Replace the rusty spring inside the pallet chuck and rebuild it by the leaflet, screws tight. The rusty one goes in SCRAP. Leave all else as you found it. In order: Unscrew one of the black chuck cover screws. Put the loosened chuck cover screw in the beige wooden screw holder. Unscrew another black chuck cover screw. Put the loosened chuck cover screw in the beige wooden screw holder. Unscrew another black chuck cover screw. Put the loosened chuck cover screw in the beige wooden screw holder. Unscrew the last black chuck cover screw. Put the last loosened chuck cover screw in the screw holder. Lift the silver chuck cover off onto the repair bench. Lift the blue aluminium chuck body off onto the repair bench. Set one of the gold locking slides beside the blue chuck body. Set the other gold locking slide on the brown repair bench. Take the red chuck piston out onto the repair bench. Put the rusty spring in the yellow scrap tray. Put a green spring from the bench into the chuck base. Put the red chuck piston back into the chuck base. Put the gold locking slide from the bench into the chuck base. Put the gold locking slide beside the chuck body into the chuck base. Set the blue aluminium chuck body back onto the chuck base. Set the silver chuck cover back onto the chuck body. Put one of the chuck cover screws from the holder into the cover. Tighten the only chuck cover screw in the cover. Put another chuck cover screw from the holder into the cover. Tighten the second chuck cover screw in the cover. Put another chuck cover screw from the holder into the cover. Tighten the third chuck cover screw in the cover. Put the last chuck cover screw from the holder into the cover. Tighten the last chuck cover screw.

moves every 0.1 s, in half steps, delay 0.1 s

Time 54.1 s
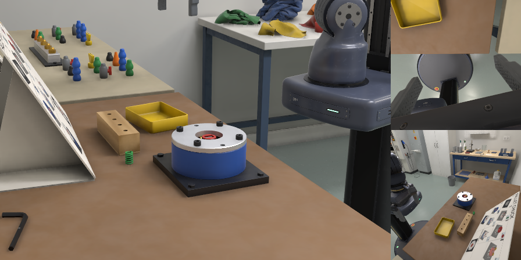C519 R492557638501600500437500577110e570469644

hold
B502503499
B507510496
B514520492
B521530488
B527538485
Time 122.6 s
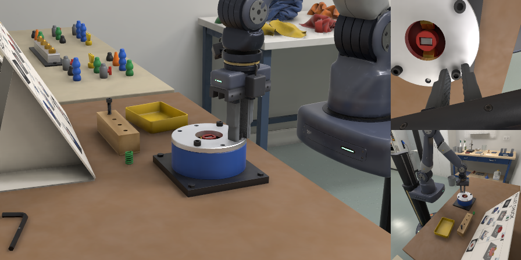C519 R522597524500600500581500559019e564473557

R501500503498610499500
R499498502500608500500
R500498500500608500500
R500500500500602500500
R501500503500564500500
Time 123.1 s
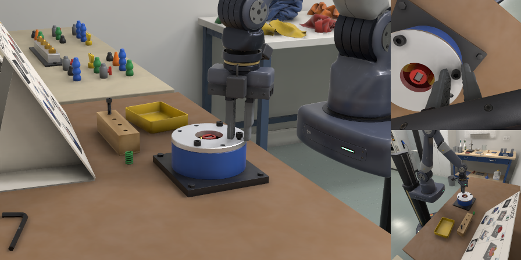C519 R522597524500600500592500461019e564473557

R501500503500522500500
hold
R499498502500500500481
hold
hold
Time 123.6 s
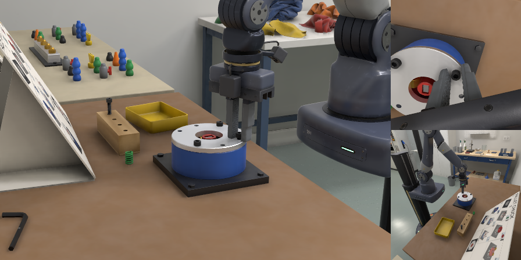C519 R522597524500600501577500436016e564473557

hold
hold
hold
R500500500500454500500
R500500500500406500500
R500500500500392500500
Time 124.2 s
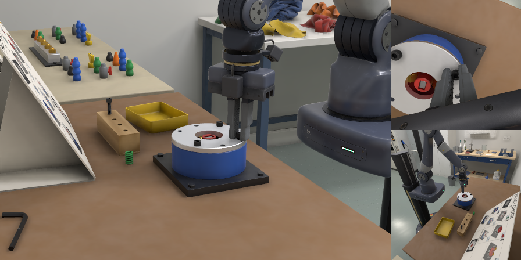C519 R522597524500600501590500457012e564473557

R500500500500392500500
R499500502500390500500
R500500500500390500500
R500500500500392500500
R500500500500390500500
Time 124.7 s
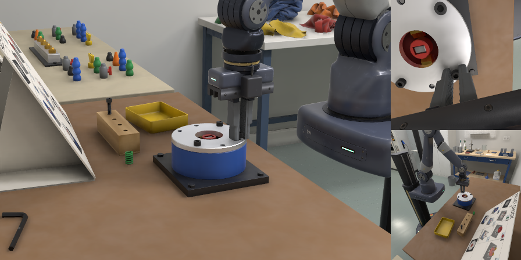C519 R522597524501600500583499556012e564473557

R500500500500390500500
R499500502500392500500
R499500502499390502500
R499500502499390502500
R501500503500390500500
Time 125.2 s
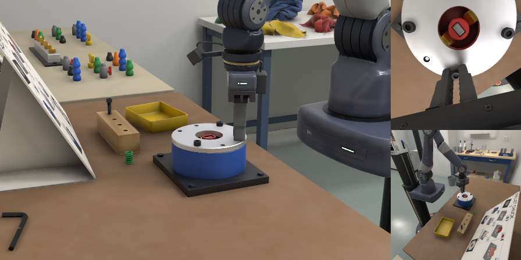C519 R522597524500600500493500600012e564473557

R501500503502390501500
R501500503502392501500
R501500503500392500500
R499500502500390500500
R499500502502390501500
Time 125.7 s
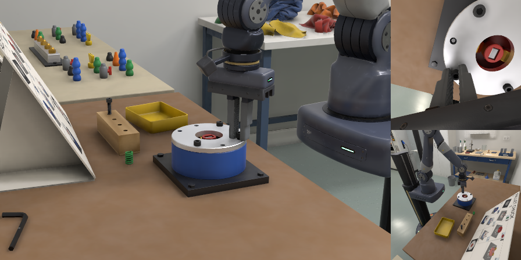C519 R522597524501600500410501544012e565473557

R499500502501392503500
R499500502499392502500
R501500503500392500500
R501502503500392500500
R499502502500392500500
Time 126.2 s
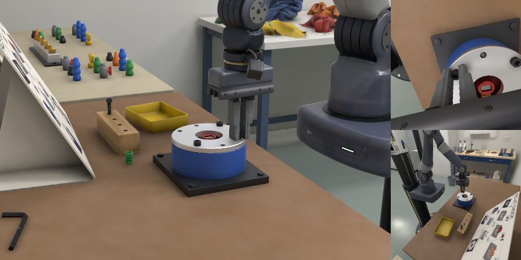C519 R522597524501600500417501445012e565473557

R499500502499396502500
R499496502499424502500
R500494500502452501500
R500494500502478501500
R499496502500494500500
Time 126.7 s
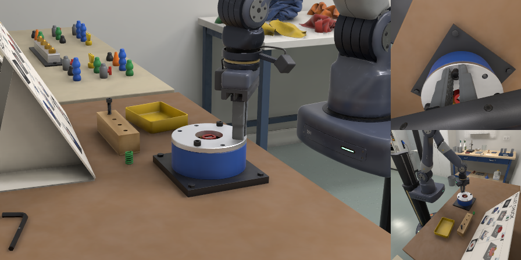C519 R522596524500600501474501403012e565473557

hold
hold
R502472501500518500500
R502446501500536500500
R501436503498542499500
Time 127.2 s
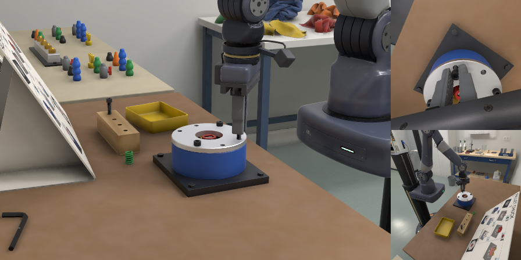C519 R522592524500600501466501406012e567472559

R499438502498542499500
R496440505500544500500
R487446512500546500500
R461466531501554498500
R438486550501560498500
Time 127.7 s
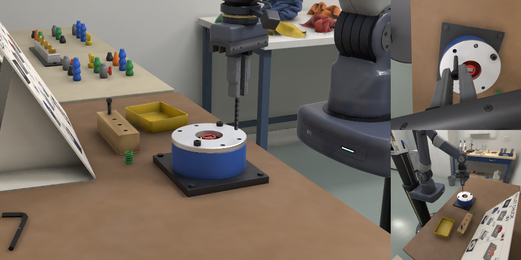C519 R520576526500600500430500429012e576468566

R423496562500564500500
R419498567502566501500
R416500568502568501500
R417500566501566503500
R417500566501566503500
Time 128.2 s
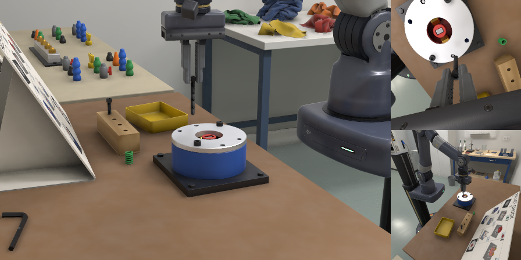C519 R499575543501600500401501484012e566470568

R419500567500566500500
R417500566500566500500
R416500568502568501500
R419500567501566503500
R420500565499566502500
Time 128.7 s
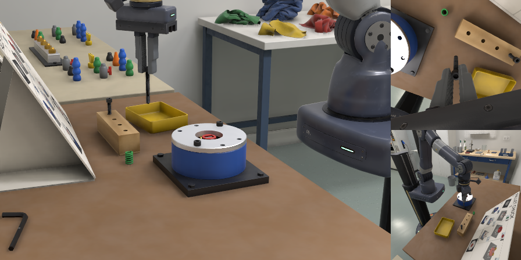C519 R476575562501600500412501547012e551476572

R429508557500564500500
R440522549500560500500
R458542536501554503500
R473554522501546503500
R490536509500528500500
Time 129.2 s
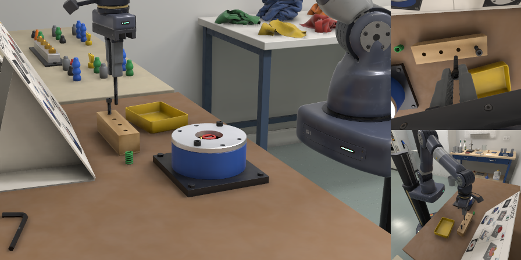C519 R460582575501600500451500587012e537484577

R499510502
hold
hold
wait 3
R504498499
hold
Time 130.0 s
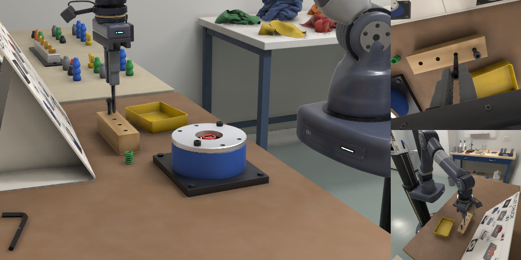C519 R459585576501600500458500591012e534487577

hold
hold
R502510501
R502522501
R500524500
R500526500499502502500
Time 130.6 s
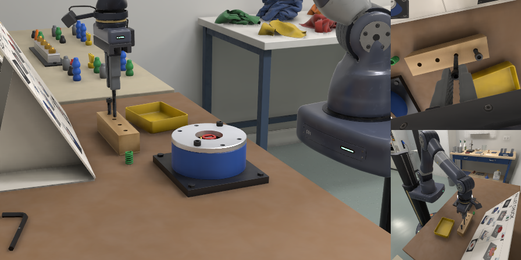C519 R459588576501600500458500591012e533487577

R502534501
R502542501
R502538501
R502524501
R502510501
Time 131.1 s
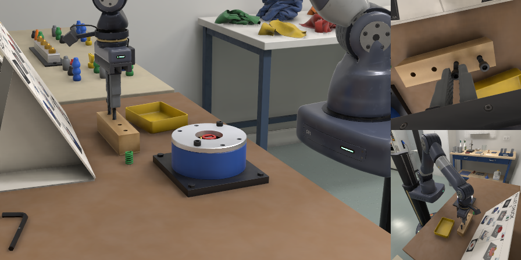C519 R459598576500600500459500591012e529491577

hold
hold
R502498501500500500511
hold
hold
hold
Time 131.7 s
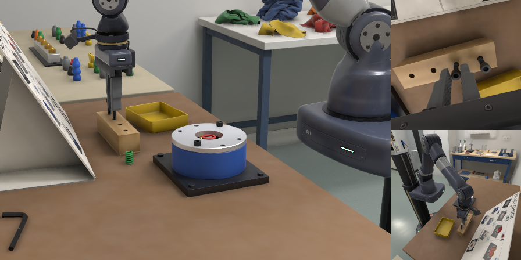C519 R459599576500600500459500591021e529491577

hold
hold
R500482500500514500500
R503466497500530500500
R518458479500542500500
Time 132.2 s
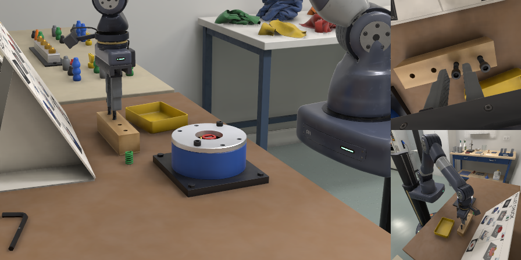C519 R459598576500600500460500592023e529491577

R536462458500546500500
R550474437500546500500
R561492424500546500500
R564500417498548499500
R564498417498548499500
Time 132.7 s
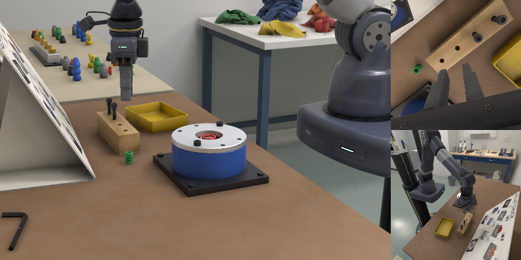C519 R469590562500600501505499600023e539483571

R565498419498548499500
R566500417498548499503
R564500417498548499500
R563498418498546499500
R565498419498546499500
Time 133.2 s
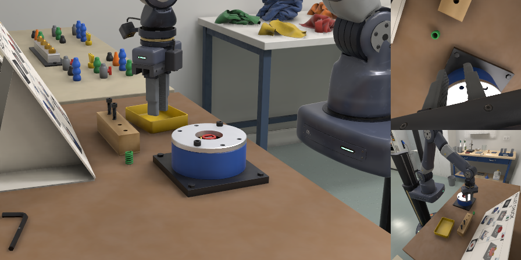C519 R485590541500600500544500590026e548479562

R565500419498548499500
R559506423498548499500
R551512435498544499500
R531510462500528500500
R510504489
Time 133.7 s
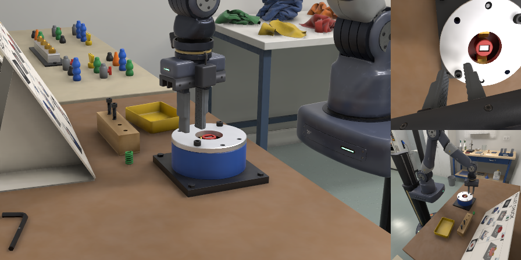C519 R502591517500600500581500559026e555477553

hold
R501498503498500499500
hold
R499500502500500500495
R499506504
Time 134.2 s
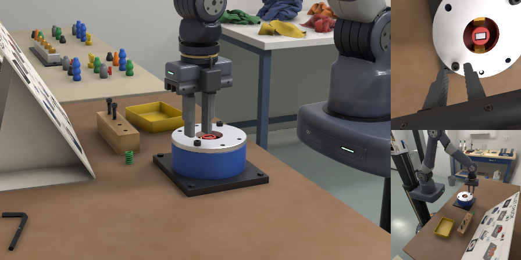C519 R503592515500600500584500555026e555477553

R501514504499500497500
R501520503
R499522502500500500500
R501514503
R502504501
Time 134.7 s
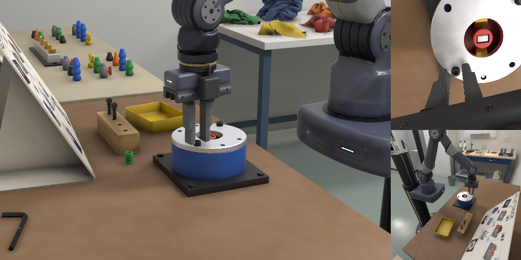C519 R503596516501600500584499555021e553479551

hold
R499498502500500500480
hold
hold
hold
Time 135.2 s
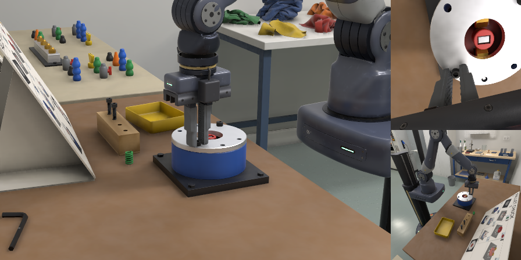C519 R503597516501600500584499555013e553479551

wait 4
R501500503
R501500504
hold
hold
R501500504500454500500
R501500504500408500500
R501500503500392500500
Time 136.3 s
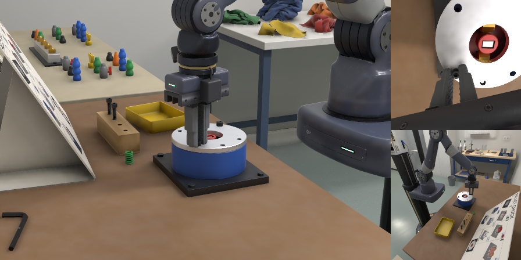C519 R503597516501600500568500573012e553479551

R503500503500394500500
R503500503499392502500
R502500505499392502500
R502500505502390501500
R502500505502392501500
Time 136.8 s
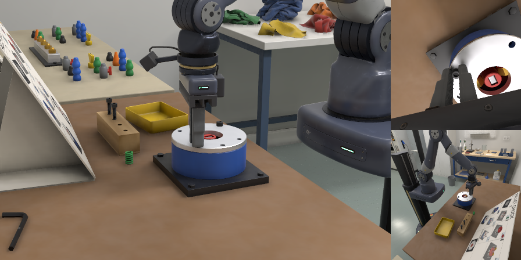C519 R503597516500600499473501596012e553479551

R502500505502392501500
R502500505502392501500
R502500507502392501500
R502500507502390501500
R502500507502392501500
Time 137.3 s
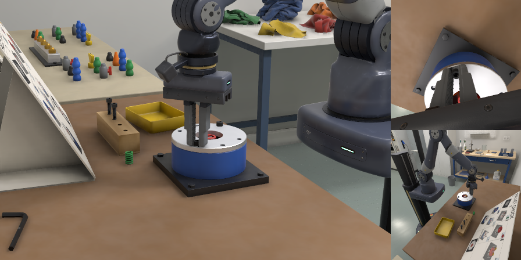C519 R503597515501600499403501526012e553479551

R500500506502392501500
R500500506501390503500
R500500506501394503500
R500500506501394503500
R500500506501392503500
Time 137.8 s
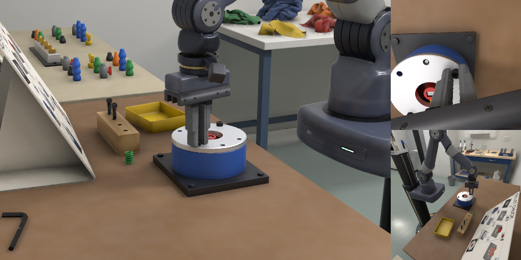C519 R503597515501600499428500431012e553479551

R498500506501392503500
R498500506501392503500
R498502506501392503500
R498502506501406503510
R499502504500484500507
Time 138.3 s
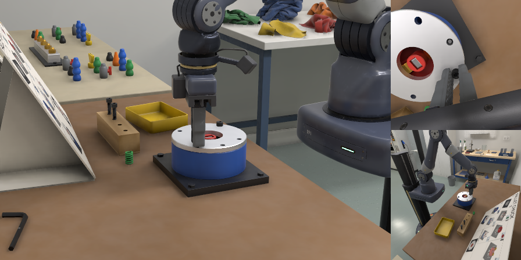C519 R504597516501600500521500402012e553479551

R499502504500566500500
R499502504500604500500
R499502504500612500500
R498502506500612500500
R499498502500610500500
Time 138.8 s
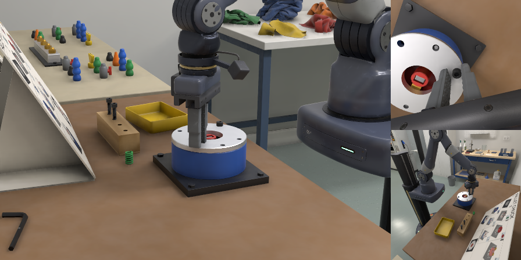C519 R503597516501600500455500411019e553479551

R500498500501608498500
R500498500501610498500
R501500503500610500500
R501498503500610500500
R501498503500610500500
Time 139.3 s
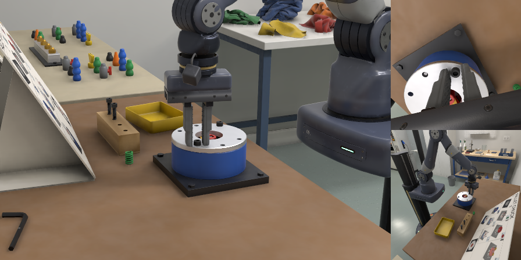C519 R503597516501600500401501483019e553479551

R500498500500610500500
R500500500498608499500
R501500503498610499500
R501500503500610500500
R500498500500608500500
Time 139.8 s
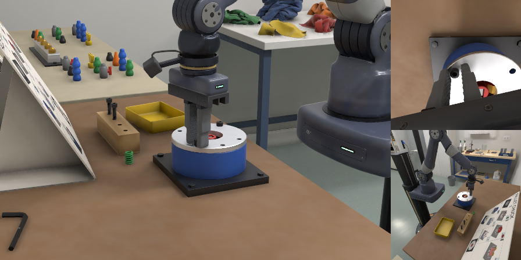C519 R503597516500600500445500583019e553479551

R500498500498610499500
R501498503498608499500
R501500503501610498500
R501500503501610498500
R500498500500610500500
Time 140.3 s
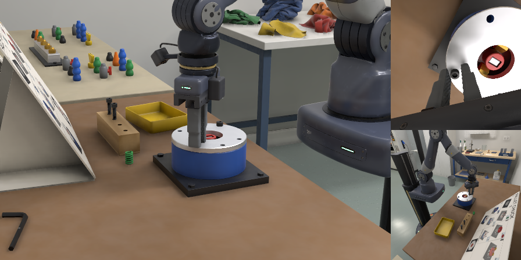C519 R503597516501600500545499589019e553479551

R501498503500608500500
R501500503500608500500
R501500503500610500500
R502498501498608499500
R502498501498608499500
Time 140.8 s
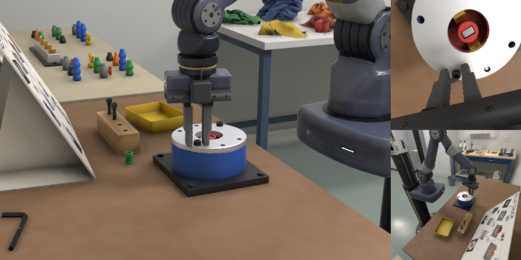C519 R503597516501600500600499506019e553479551

R499498502500608500500
R499500502500602500500
R499500502500562500500
R501500503500522500500
hold
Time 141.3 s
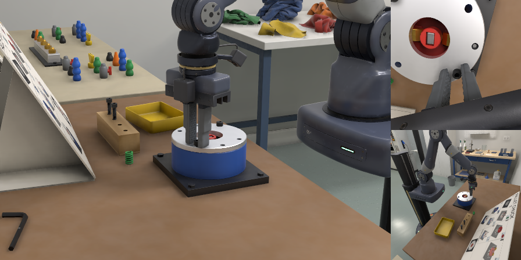C519 R503597516501600500574499433019e553479551

R502498501500500500481
hold
hold
hold
hold
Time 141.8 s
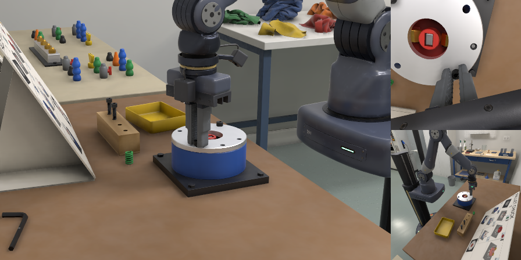C519 R503597516501600500574499433012e553479551

hold
R499498502500454500500
R499498502499406502500
R499498502499392502500
R499498502499392502500
R499498502500392500500
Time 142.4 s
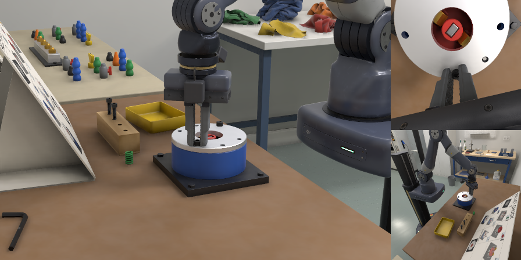C519 R503597516501600500600499493012e553479551

R501498503502392501500
R501500503499390502500
R501500503500392500500
R501500503500390500500
R503500503500392500500
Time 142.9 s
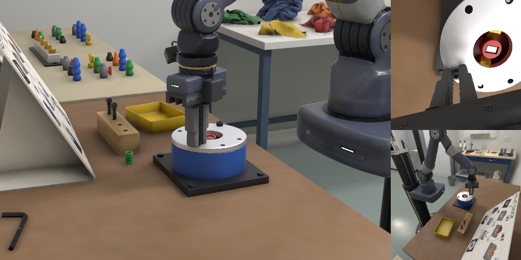C519 R503597516501600500557500582012e553479551

R503500503500390500500
R503500503502390501500
R502500505502390501500
R502500505500394500500
R502500505500392500500
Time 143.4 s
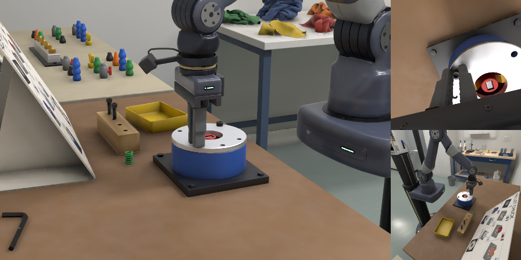C519 R503597515501600500458500591012e553479551

R502500505500388500500
R502500507502392501500
R502500507502392501500
R502500507502390501500
R502500507501392503500
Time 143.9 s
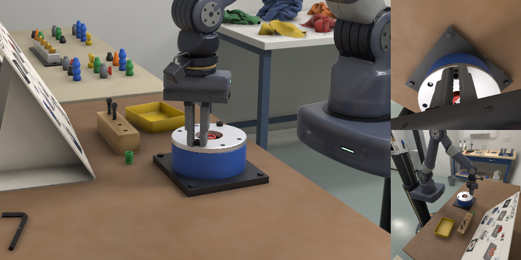C519 R503597515501600500400501508012e553479551

R500500506501392503500
R500500506502390501500
R500500506502390501500
R500500506501392503500
R498500506501390503500
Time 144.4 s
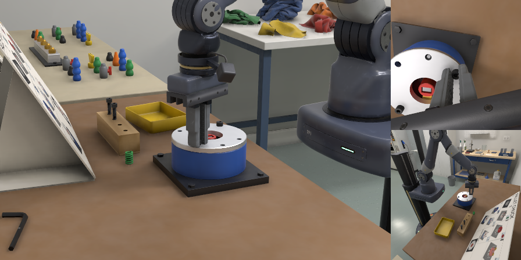C519 R504597515501600500443500418012e553479551

R498500506501392503500
R498500506500390500500
R498500506500406500510
R499500504499484502507
R499500502500568500500
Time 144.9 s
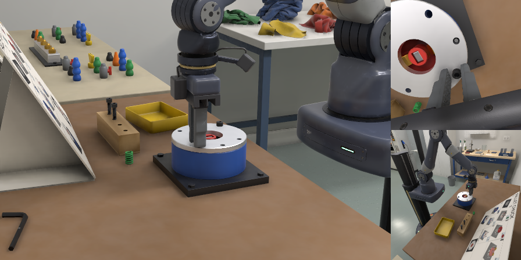C519 R503597516501600500528500404022e553479551

R499500502500602500500
R499500502500608500500
R502498501500608500500
R502498501500610500500
R501498503500610500500
